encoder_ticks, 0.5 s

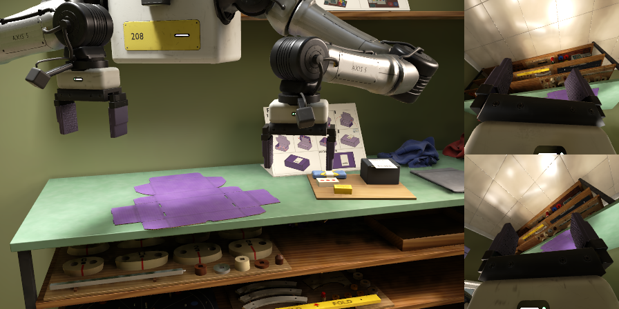R joints 72 11 -81 100 73 -98 87, 446 49 391, 0 0 -100, 0 -100 0, 94. L joints 1 63 -10 126 63 -101 43, 348 396 332, -2 1 -100, 10 -99 -2, 94. Torso joints 562. Base. Camera 1087 538 534, -91 -33 -25, -33 94 -1
2866,2168,1121,3182,2881,935,3034,94,2064,2761,1936,3485,2765,899,2532,94,562,0,0,2048

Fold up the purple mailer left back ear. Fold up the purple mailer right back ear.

2866,2168,1121,3182,2880,936,3034,94,1964,2643,1683,3454,2460,1068,2768,94,563,0,0,2048
